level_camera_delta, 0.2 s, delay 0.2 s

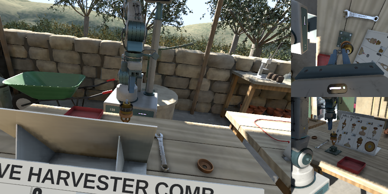R -38 224 597, 0 100 -1, 26 -1 -97, 16. Base. Camera 442, 4 39 92, 99 -10 0

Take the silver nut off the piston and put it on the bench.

R514511548501595499484 B500500500
